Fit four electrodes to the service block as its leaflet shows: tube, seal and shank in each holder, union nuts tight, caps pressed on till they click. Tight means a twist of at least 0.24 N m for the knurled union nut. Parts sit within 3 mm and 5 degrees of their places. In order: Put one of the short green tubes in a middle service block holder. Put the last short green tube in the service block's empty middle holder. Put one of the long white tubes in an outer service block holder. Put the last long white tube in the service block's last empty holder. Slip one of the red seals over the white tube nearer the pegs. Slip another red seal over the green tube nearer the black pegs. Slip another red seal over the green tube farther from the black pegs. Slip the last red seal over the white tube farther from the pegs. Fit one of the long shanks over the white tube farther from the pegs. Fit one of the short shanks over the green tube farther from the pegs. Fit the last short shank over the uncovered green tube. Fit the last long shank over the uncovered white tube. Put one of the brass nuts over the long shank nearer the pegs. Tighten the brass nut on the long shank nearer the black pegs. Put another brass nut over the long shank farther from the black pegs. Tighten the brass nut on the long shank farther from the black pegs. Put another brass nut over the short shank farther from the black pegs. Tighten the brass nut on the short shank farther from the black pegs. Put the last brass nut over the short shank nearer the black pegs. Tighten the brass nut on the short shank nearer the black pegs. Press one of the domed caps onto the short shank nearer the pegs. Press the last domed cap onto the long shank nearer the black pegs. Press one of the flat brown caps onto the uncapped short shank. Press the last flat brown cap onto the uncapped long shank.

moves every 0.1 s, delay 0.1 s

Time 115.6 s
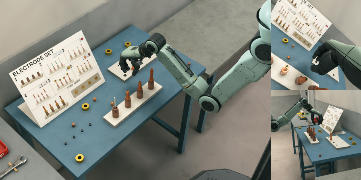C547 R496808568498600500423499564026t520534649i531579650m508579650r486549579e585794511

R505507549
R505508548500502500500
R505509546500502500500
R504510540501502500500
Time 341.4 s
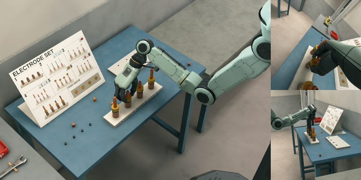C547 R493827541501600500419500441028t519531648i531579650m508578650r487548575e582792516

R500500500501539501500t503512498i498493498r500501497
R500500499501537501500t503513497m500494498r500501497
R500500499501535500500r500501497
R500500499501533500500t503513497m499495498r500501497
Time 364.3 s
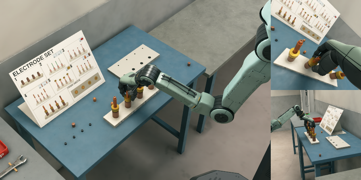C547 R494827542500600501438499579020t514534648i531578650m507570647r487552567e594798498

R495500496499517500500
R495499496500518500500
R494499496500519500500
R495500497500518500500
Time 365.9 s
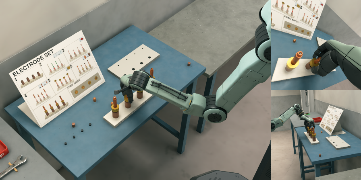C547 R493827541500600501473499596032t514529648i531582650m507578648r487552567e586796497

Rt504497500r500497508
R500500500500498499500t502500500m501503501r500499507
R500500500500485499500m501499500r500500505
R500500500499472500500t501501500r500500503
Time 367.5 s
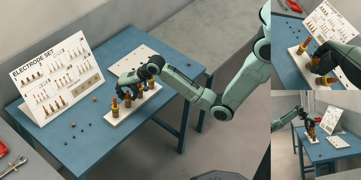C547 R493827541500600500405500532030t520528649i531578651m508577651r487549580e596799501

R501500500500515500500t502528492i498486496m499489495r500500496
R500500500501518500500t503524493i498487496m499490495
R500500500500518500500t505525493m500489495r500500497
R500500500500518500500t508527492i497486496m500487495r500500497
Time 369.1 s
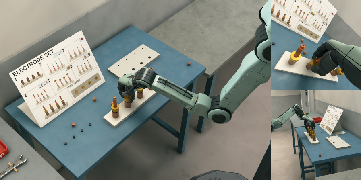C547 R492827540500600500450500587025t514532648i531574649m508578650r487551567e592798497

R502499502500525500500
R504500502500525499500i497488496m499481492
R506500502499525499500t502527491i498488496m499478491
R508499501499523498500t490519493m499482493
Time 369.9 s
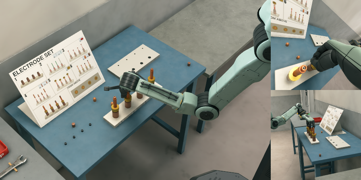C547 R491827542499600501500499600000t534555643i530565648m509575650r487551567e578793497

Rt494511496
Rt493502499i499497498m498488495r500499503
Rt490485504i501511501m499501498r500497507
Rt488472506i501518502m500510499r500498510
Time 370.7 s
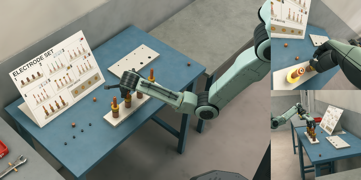C547 R491826543499600501502499600018t535548643i530585649m508586649r487548579e578793497

Rt474464501
Rt495498500
Rt506514500
R498502501499500500500t509518501
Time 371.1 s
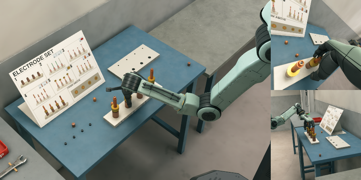C547 R493827540500600501500499600055t511511648i530586649m508586650r487548579e579793497

hold
R501499499
Rt501502500
hold
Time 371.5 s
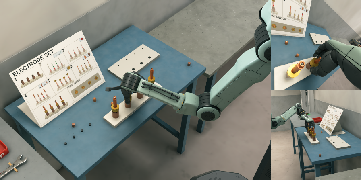C547 R493827541500600500501500600041t519526649i530586649m508586650r487548579e579793497

R499499501
R499492500
R500483500
R501472500
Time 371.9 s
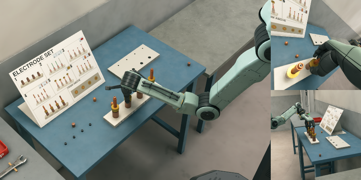C547 R493824541500600500501500600040t519526649i530586649m508586650r487548579e578793497

R500464500t500502500m500499500
R499469500500498500500t500505500i500497500m500496500
R499480500500495499500m500496500
R498488501500489499500t500505500i500497500m500496500
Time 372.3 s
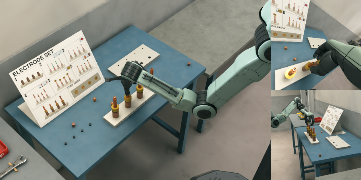C547 R493811541500600500498500600035t519530649i530584649m508584650r487548579e574791498

R497492501500484500500i500497500m500496500
R495495502500482500500i500497500
R494497503500482500500i500497500
R492499502500482500500t500504499i501500500
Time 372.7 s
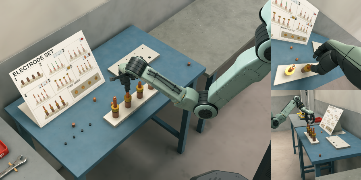C547 R491808541501600500474500597027t519533649i530580649m508579650r487548579e576792499

R491501502500482501500t500501500
R490503503500482501500i500501500
R490505504500481500500t500503499i499498500m500498499r500500499
R489507504500481500500t500499500i500498500m500500501r500500501
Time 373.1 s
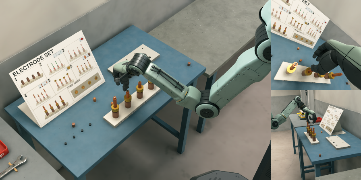C547 R486809542501600500448500585026t519534649i531581649m508579649r487548579e579793500

R488509503499482501500r500500501
R489509503499482501500m500501501
R490508503500482501500
R491509503500482501500
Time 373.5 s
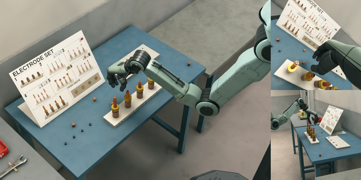C547 R481812544501600500426501567026t519534649i531579649m508579650r487549580e580793503

R492509503500481501500
R492510503500481500500
R492511503500482500500
R493512502499482501500
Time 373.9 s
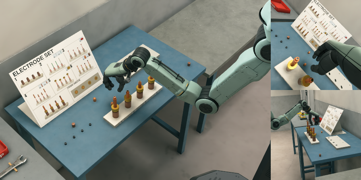C547 R478817545501600501410501543026t519534649i531579649m508579650r487549580e580793506

R494512502499482501500
R495512501500482501500
R496512501500482500500
R497513501500481500500
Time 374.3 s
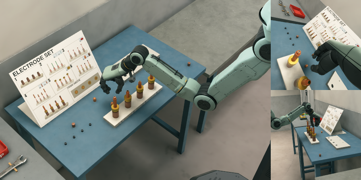C547 R475822546500600500401500516026t519534649i531579649m508579650r487549580e579792510

R497513502499481501500
R498513501499482500500
R499512501500482500500
R499510500500482500500
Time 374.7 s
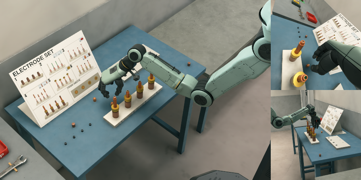C547 R474828546501600500401501486026t519534649i531579649m508579650r487549580e576790514

R500509500500482500500
R500507500500482500500
R500506500499482500500
R499504501499486500500
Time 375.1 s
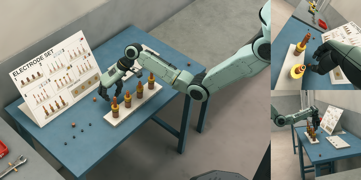C547 R473832546500600501409501459026t519534649i531579649m508579650r487549580e573786518

R500503501500490500500
R500501500500495500500
hold
R500500500500500500500
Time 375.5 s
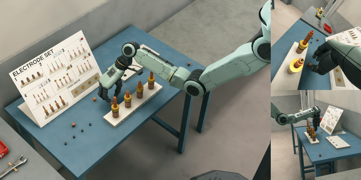C547 R473833546500600500415500448026t519534649i531579649m508579650r487549580e569783521

R500500500
hold
R500504500
R501509500t500502500m500497499
R501515500t500505500i500497500m500494499
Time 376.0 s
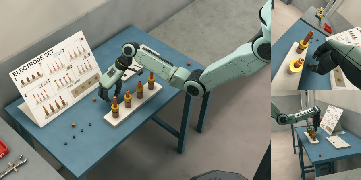C547 R473834546500600500415500448026t519534649i531579649m508579650r487549580e569783521

R500520500
R500519500t500504500i500497500m500495500
R500515500t500504500i500496500m500496500
R501510500t500504500m500496500
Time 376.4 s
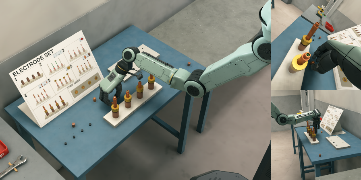C547 R473841546500600500415500448016t519539649i531576649m508573650r487549580e569784521

R501506500t500504500i500496500m500495500
Rt500504500i500496500m500496500
R500501500t500502500i500496500m500501500
Rt500502499i499500500m500499499r500500499
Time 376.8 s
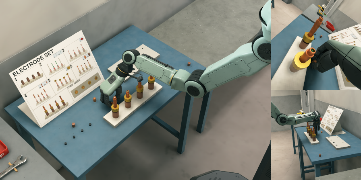C547 R474844546500600500415500448007t520543649i531571650m508568650r487549580e570784521

Rt500506498i499499499m500497499r500500498
Rt501507498i499498499m500496499r500500496
hold
R500499500r500500496
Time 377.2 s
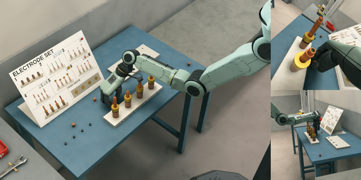C547 R474844546500600500415500448006t520544648i531571650m508567650r487549577e570784521

R500493500t500506498r500500497
R500485500500501500500r500500497
R501473499500504500500r500501497
R502463499500508500500
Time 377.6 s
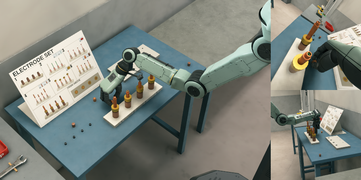C547 R474840546500600500414500449006t520544648i531571650m508567650r487549573e570784521

R503458499500512500500i499497499r500501497
R505458498500516500500t500507498i499496499m500496498r500501497
R508462497499517499500t500508498
R509467497499517499500t500509497r500501498
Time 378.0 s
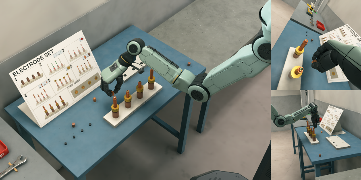C547 R476821546500600500405500467006t520544648i530571650m508567650r487550569e573787518

R511473497500518500500i500496498m499496498
R514478496500517500500r500501499
R517484495500517499500
R519489494500517499500
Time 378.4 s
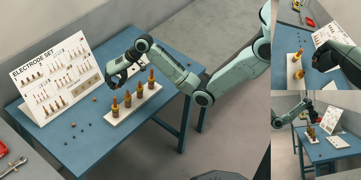C547 R481810544500600500400500494004t519545648i531572649m508566649r487551567e578790514

R523493493500517500500
R525496493500515499500
R519501495500511499500t501507498i499494499
R510506497500507499500
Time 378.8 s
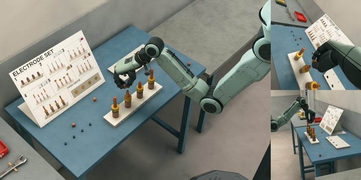C547 R491807541500600500402500518004t519546648i531572649m508566649r487552567e586795508

R504505499500503499500
R500502500500501500500t501506499i498496499m500498500
Rt501504499m500499500
hold
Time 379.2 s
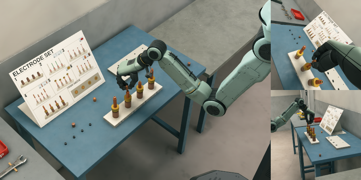C547 R493809541500600500403500523004t519545648i531571650m508566649r487552567e589796506

R501500500
R502504500
R502507500
R502508500
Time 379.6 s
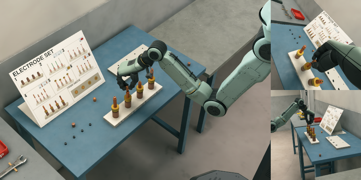C547 R493810541500600500403500523005t519545648i530572650m508565649r487552567e590796505

R501508500
R501507500
R500506500
hold
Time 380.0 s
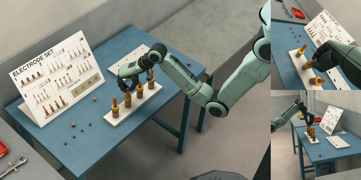C547 R494813541500600500403500523005t519545648i530572650m508565649r487552567e592797505

hold
hold
R500501500t501510497i499493497m500498499r500499501
R500502500t501516494i499490496m500495497
R500503500t502517494m500494497
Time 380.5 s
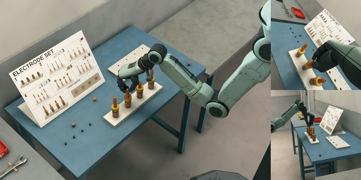C547 R494814541500600500403500523004t519545648i530571650m508565649r487551568e592797504

R500505500i498490497r500501500
R500507500t502519493i498489496m500493497
R500509500t503522492i497488496m499492497r500501499
R500510500t503524490i497486495m499491496
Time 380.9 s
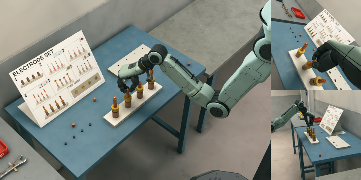C547 R494814541499600500403499523002t519546648i531570649m508565648r487552568e592797504

R500511500m500492497
R500511500t504525490m500495498
R500510500i498488496m500492496
R500507500
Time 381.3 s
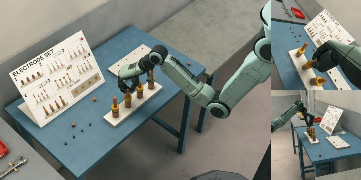C547 R494815541499600500403498523001t519546648i531570649m508562648r487552567e593797504

R500503500
R499501499
R499498500i497487495m499499500
R499496500
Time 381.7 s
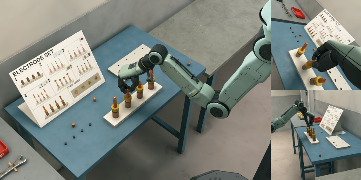C547 R494815541499600500403499523000t519547648i531571650m508558646r487552567e593797504

R499495500t504525489i497485494m500498499
hold
hold
hold
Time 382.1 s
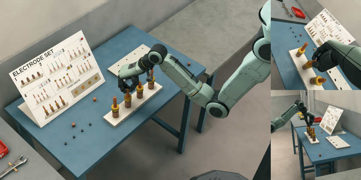C547 R494814541500600500403500523000t519548647i532571650m508558646r487552567e592797504

Rt502519493i497488496m500498499
Rt501506498i499496499m500499500
Rt500499500i500501500m500501500
hold
Ri500501500m500502500
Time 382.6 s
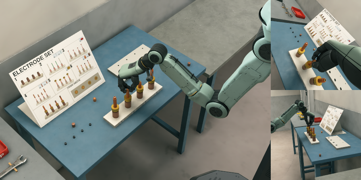C547 R494814541500600500403500523001t519545648i532573650m508558646r487552567e592797504

Rt500500499
Rt500498500i500503500m500504501
Rt500494500i500505500m500512502r500498503
Rt500493501i499504500m501517503r500497507
Rt500495501i499501500m501517504r500497508
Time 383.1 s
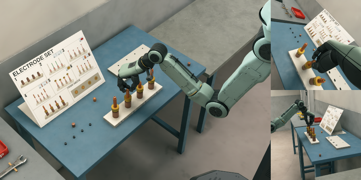C547 R494813541500600500403500523008t519543648i532576650m508563646r487551568e592797504

R500499500i499499500m500508502r500499507
R500492500i500498500m500500501r500500505
R499485501t500498500i500501500m500499500
R496482501t500496500i500502500m500501500r500500502
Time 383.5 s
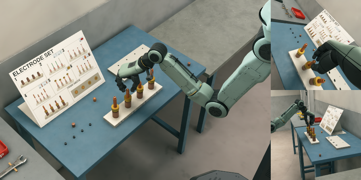C547 R494812541500600500403500523020t519537649i531576650m508577650r487548578e591797505

R491483502500501499500
R483489505500503499500
R475498508500504500500
R465506511500505500500
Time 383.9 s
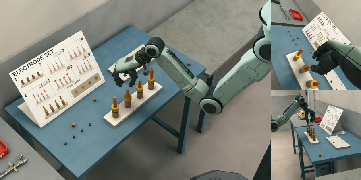C547 R490805542501600500403501525025t519534649i531578650m508578650r487548580e584794507

R458512513500507500500
R456516512500508501500
R458518512501509501500
R462520511501509501500
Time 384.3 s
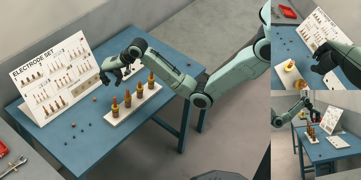C547 R472810547501600499406502535026t519533649i531578650m508578650r487549580e573789511

R467521510501509502500
R473523509501509502500
R477526507501508501500
R482528504501507501500
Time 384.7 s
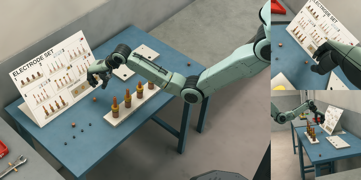C547 R457819552501600499412501547026t519533649i531578650m508578650r487549580e563783512

R488529503501505501500
R494524502501503502500
R498517501500502501500
R501509500500501501500
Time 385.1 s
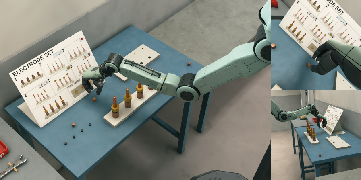C547 R451831553501600500416501554026t519533649i531578650m508578650r487549580e559780512

hold
hold
R500500500
R500501500
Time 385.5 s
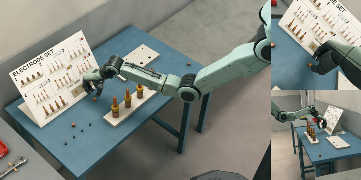C547 R451833553500600500416500555026t519533649i531578650m508578650r487549580e560780512

R500504500
R500509500t501503500i500497500m500498500
R500515500t501506500i500494500m500495500
R500519500i500494500m500495500
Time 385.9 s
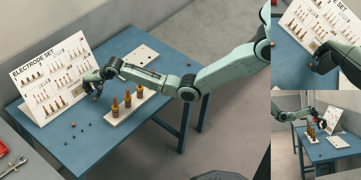C547 R451835553500600500416500555024t519534649i531578650m508578650r487549580e560780512

R500519500t500505500i500494500m500495500
R500515500t500504500i500494500m500495500
R500510500t500504500i500494500m500495500
R500506500t500505500i500494500m500495500
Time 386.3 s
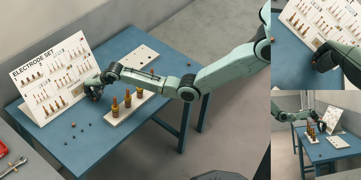C547 R451843553500600500416500555010t520541649i531570650m508571650r487549580e560780512

Rt499500500i500499500m500495500
Rt500503499i499497499m500499499
Rt501507498i499495498m500498498r500500499
Rt501511497i499494498m500497498r500500496
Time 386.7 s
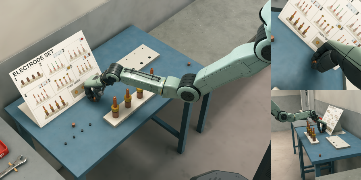C547 R451844553500600500416500555007t519541649i531567651m508567650r487549580e560780512

Rt501512496
Ri498494498r500500496
R500500501m499496498r500500497
R500494500t501510497r500500497
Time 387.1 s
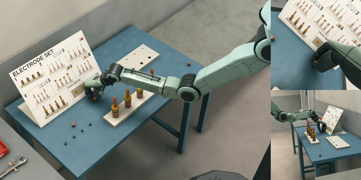C547 R451844553500600500416500555005t520543648i531566651m508568650r487549575e560780512

R500486500t501508498r500501497
R501477498t501507498i499495498m500497499r500501497
R503470497r500501497
R505467494r500501497
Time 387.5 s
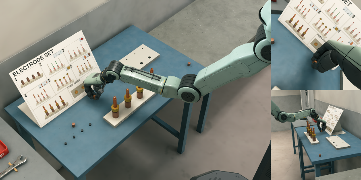C547 R451838553500600500416500555005t519543649i531566650m507567649r487549571e561781511

R507468492t501509497i499494498
R510470489t501510497m500496498r500501498
R513471486500500499500r500501499
R516472484i498494498
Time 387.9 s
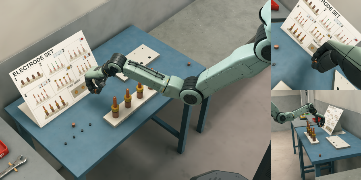C547 R455824549499600500416499555004t519543648i532566650m508568650r487551568e563783510

R519473481
R521475478
R523476475
R525477473
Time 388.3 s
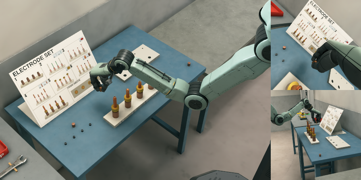C547 R463812541499600500416499555004t519543648i531566650m508567650r487551567e568787506

R526479472
R524483475
R520487479
R514495486
